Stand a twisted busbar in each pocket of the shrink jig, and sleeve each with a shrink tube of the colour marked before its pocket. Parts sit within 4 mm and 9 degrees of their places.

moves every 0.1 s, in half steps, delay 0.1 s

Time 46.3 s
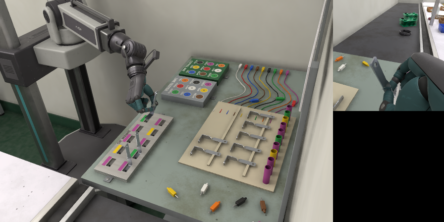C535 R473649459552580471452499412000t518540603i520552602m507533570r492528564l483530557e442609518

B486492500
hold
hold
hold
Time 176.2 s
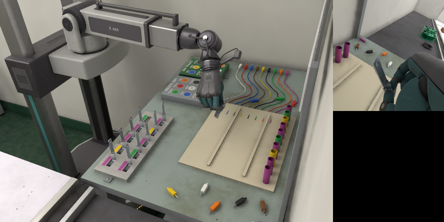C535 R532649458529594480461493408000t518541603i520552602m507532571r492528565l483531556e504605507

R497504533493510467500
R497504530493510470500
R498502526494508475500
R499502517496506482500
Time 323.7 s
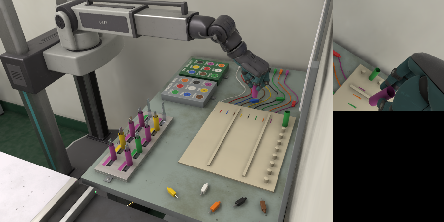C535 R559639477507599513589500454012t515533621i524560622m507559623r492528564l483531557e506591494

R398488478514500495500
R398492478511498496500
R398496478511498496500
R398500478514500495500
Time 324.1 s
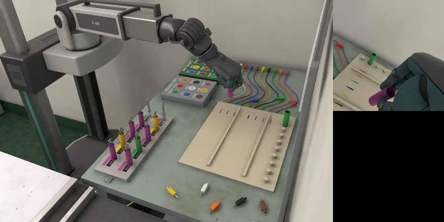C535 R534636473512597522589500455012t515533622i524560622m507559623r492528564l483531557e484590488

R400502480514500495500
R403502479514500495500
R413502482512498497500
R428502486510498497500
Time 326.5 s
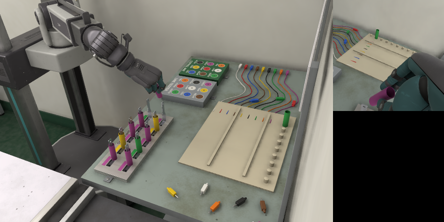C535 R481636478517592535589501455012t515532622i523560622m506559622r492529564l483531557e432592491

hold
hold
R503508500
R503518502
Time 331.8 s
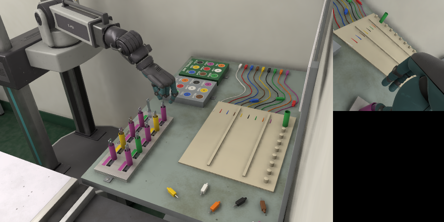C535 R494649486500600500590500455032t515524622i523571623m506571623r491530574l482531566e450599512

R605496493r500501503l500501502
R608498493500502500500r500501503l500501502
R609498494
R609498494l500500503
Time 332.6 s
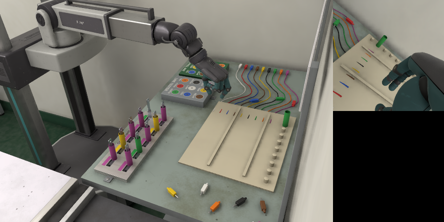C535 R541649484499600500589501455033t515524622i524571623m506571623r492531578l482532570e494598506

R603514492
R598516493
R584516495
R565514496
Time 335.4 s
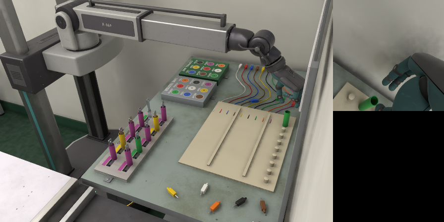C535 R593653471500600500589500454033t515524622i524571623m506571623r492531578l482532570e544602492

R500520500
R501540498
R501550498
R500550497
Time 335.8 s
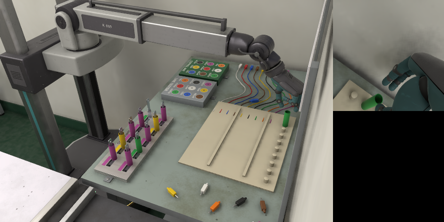C535 R593661471500600500589500454033t515524622i524571623m506571623r492531578l482532570e545609492

R500540497
R500528500
R500514500
hold
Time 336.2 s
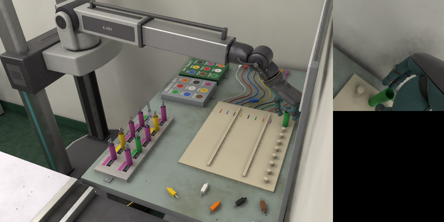C535 R593667471500600500589500454033t515524622i524571623m506571623r492531578l482532570e545614492

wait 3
Rt500501500i500498500m500498500
Rt500505500i500495500m500494500
Ri500495500
Rt500504500i500495500m500494500
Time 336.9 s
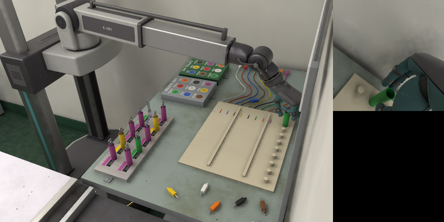C535 R593667471500600500589500454025t515527622i524567623m506567623r492531578l482532570e545614492

Rt500504500i500495500m500494500
Rt500504500i500494499m500494499
Rt500504500i500495499m500494500
Rt500504500i500496499m500495500
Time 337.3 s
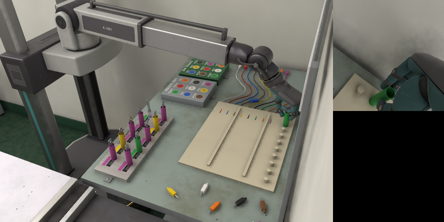C535 R593667471500600500589500454014t515531622i524560622m507560623r492531578l482532570e545614492

Rt500499500i500499500m500501500
Rt500503499i500502501m500498499
Rt501508497i499500500m499495498r500500498l501500499
Rt501513496i499497499m499493497r500499496l502499496
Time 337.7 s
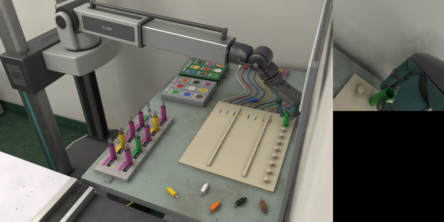C535 R593667471500600500589500454014t515532622i523561623m506559623r492531578l482532570e545614492

R500498500t501510497r500499496
R500486500t500507498i500497499m500495498r500499496l502499496
R498470499m500495498r500499496l501499496
R490454503r500499496l501499496
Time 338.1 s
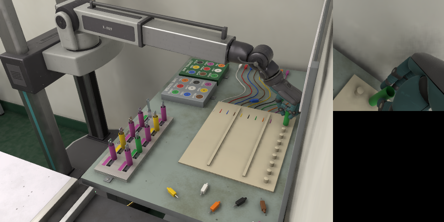C535 R593663471500600500589500454012t516533621i524561622m506559623r492530573l483531564e545611492

R481442508r500499496l501499496
R468434513t499508498r500499496l501500497
R453432512503500500500m500494498r500499496l501500497
R437440508507500498500t500509497i499496499r500499496
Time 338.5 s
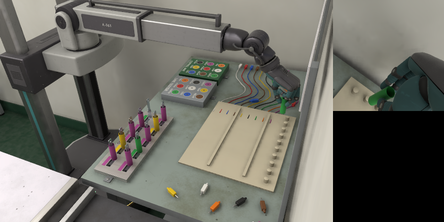C535 R586650473500600500589500454012t515533622i524561622m506559623r492529569l484530560e538599494

R423452503508498496500t500510496m500493497r500500496l500501498
R412464497511498496500
R406474492512500497500r500500497l500501499
R404478488512500494500t500510497r500500497
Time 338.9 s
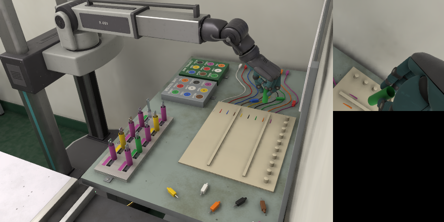C535 R565641473504600509589500454011t515533621i523561622m506558623r492528565l483531557e519592492

R401480489512500494500
R401480489514500495500
R404482488514498495500
R404488488514498495500
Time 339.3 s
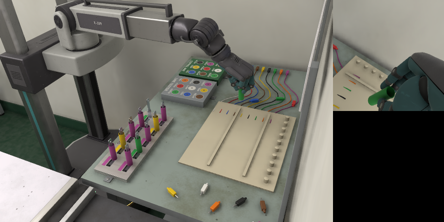C535 R546637471509598517589500455011t515533621i523561622m506558623r492528564l483531556e496590488

R401494489514500495500
R401500489514500495500
R401502489514500495500
R403502490514498495500
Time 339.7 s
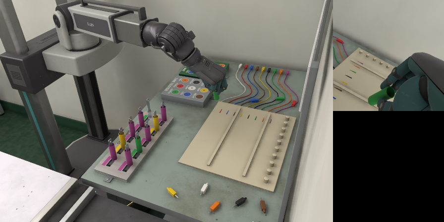C535 R525636469513596526589500455011t515533621i523561622m506558623r492528564l483531556e475591484

R408502489512498497500
R423502490511500498500
R439502492510500497500
R458502493
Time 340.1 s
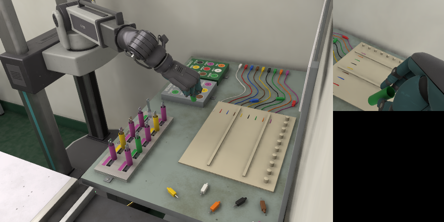C535 R506636468517592534590500455011t515533621i523561622m506558623r492528564l483531556e458592481

R476500495503500500500
R491500498
hold
hold
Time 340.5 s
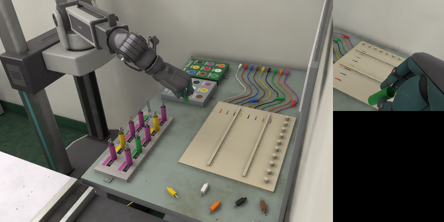C535 R504636467517592535589500455011t515533621i523561622m506558623r492528564l483531556e455592480

hold
B496500500
B485500500
B471500499
B457499499
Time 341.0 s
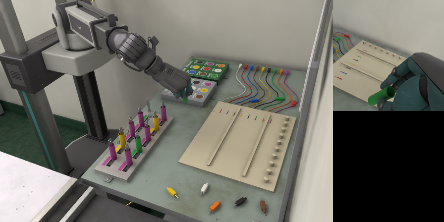C535 R501637469517592535589501455011t515533621i523561622m506558623r492528564l483531556e450592483

B448499499
Rt499510497 B445499499
B447500499
B453500499
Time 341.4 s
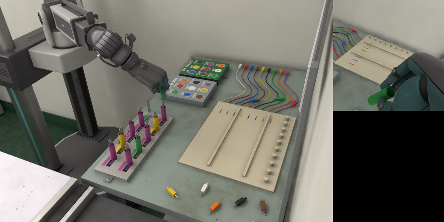C535 R479636479517592535589500455011t515533622i523561622m506558623r492528564l483531556e429592493

B464500499
B478499499
hold
hold
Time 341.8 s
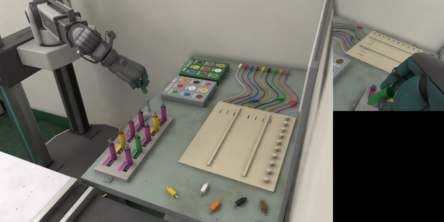C535 R467636485517592535589500455011t515533622i523561622m506558623r492528564l483531556e419593497

hold
hold
R497498500
hold
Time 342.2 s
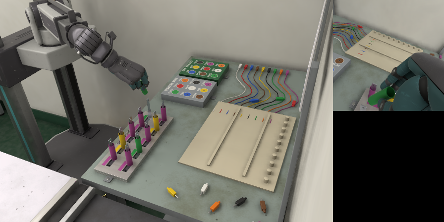C535 R467636485517592535589500455011t515533622i523561622m506558623r492528564l483531556e419592498

hold
R502508501
R502518504497500500500
R501522506496500499500
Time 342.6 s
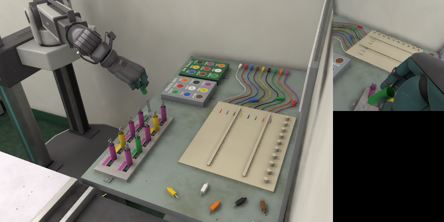C535 R467638485517592534589500455011t515533622i523561622m506558623r492528564l483531556e419594498

R501520506496500499500
R502512504
R502506501
R503504500
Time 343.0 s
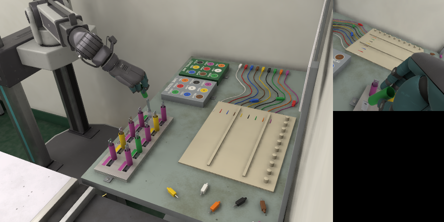C535 R467641486518593532589499455011t515533622i523561622m506558623r492528564l483531556e419596500

hold
hold
R500502500
hold
hold
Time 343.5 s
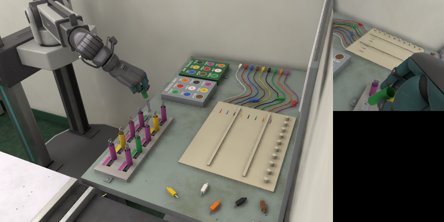C535 R467641486517593532589499455011t515533622i523561622m506558623r492528564l483531556e419597500

R503510502499500502500
R505518506
R505518506
R503514502
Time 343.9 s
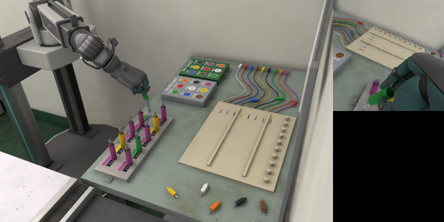C535 R468644487517593532589499455011t515533622i523561622m506558623r492528564l483531556e419599501

R505508504
R507504508
R506502509499500502500
R504500511495500504500
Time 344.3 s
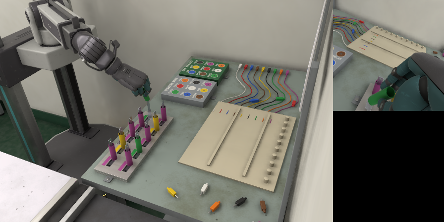C535 R469645488517593532589499455011t515533622i523561622m506558623r492528564l483531556e420600503

R508498513484500508500
R510498517473500513500
R510502517469500515500
R509504514472500514500
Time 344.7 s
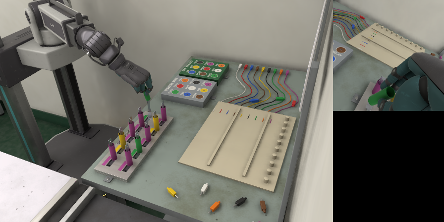C535 R470645491510598518589499455011t515533622i523561622m506558623r492528564l483531556e424597513

R507504508484500508500
hold
hold
hold
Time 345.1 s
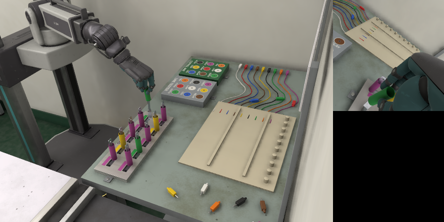C535 R470646492505600508589499455011t515533622i523561622m506558623r492528564l483531556e425597516

R502508501492498504500
R502518504485500507500
R504530505487500508500
R504540505488500506500
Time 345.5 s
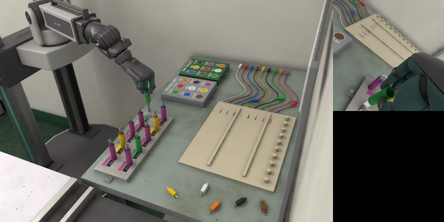C535 R471651493501600499590499455011t515533622i523561622m506558623r492528564l483531556e427600520

R502546501
R501548498
R501546498499500502500
R501542498
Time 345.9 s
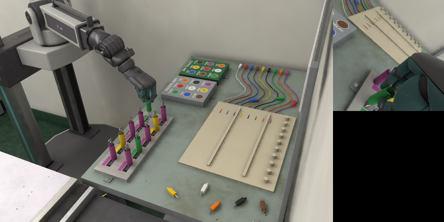C535 R470661493499600496589499455011t515533622i523561622m506558623r492528564l483531556e427608522

R501532498
R501520498
hold
R500502500
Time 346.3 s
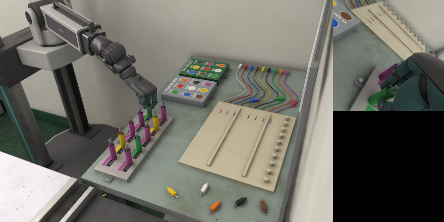C535 R471665493499600496589499455011t515533622i523561622m506558623r492528564l483531556e427612521

hold
hold
Rt500507498m500494498
R503502500t500503499i500499500m500498499r500500499
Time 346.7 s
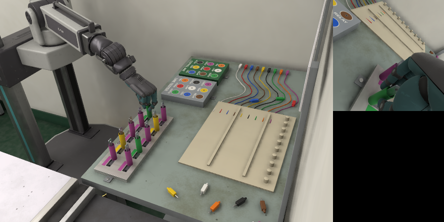C535 R470665493499600496589499455012t515533622i523561622m506559623r492528564l483531556e427612522

Rt500499500i500501500m500501500r500499500
R501498498r499500500
R501494498i500501500m500501500r500501500
R501486498t500499500i500501500r500501500
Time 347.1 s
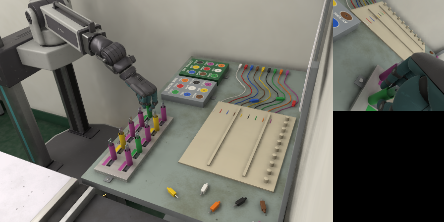C535 R471664493499600496589499455015t515531622i524562622m506560623r492528565l483531557e427611522

R500464500t500497500i500503500m500503500r500500499
R502446501t500493499i500508500m500509499r500500503l500499504
R511438516t500491500i500512501m500512500r500499505l499500505
R519442534t500490500i500513501m500513500r499502509l499501509
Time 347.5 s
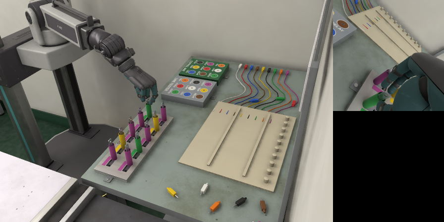C535 R471654494499600496589499455029t515525621i524570623m506569623r492528568l483531560e428603523

R532454554t500492500i500510500m500509500l500501508
R542468568i500505500r499503506l500501507
R553478574i500501500r500501503
R559482576i500498500r500501502
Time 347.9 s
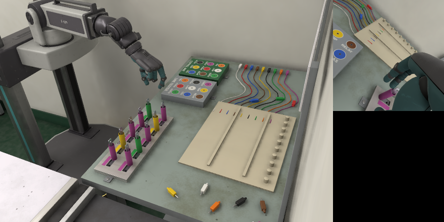C535 R480646508499600496589499455046t514518621i524579623m506577623r491531577l482532568e434596535

R559482578r500500501l500501502
R557482582
R553482584l500500502
R547482584
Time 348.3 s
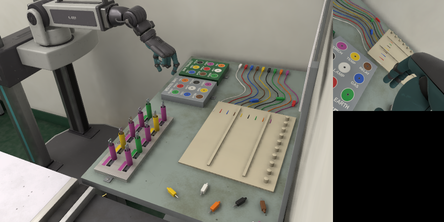C535 R492642527499600496589499455045t514517621i524578623m506578623r492531578l482532570e444593549

R541482585l500500501
R537484582
R531486570
R521490555
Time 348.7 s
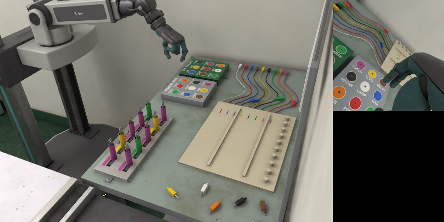C535 R500638545499600496589499455045t514517621i524578623m506578623r492531578l482532570e451590563

R513492537
R507496520
R504498508
hold
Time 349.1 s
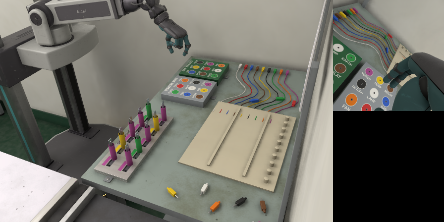C535 R502637551499600496589499455045t514517621i524578623m506578623r492531578l482532570e452589568

R501500498501500498500
hold
hold
hold
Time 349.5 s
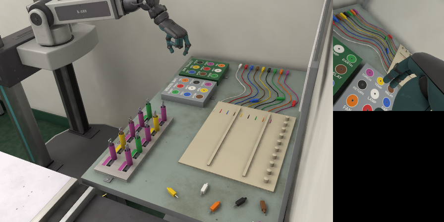C535 R502637551500600497589499455045t514517621i524578623m506578623r492531578l482532570e452589568

hold
hold
hold
hold
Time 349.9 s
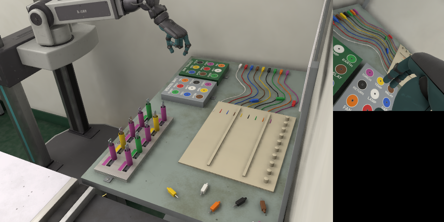C535 R502637551500600497589499455045t514517621i524578623m506578623r492531578l482532570e452589568

hold
hold
hold
hold
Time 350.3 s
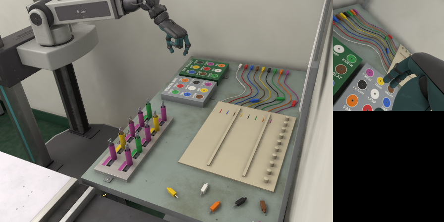C535 R502637551500600497589499455045t514517621i524578623m506578623r492531578l482532570e452589568

done
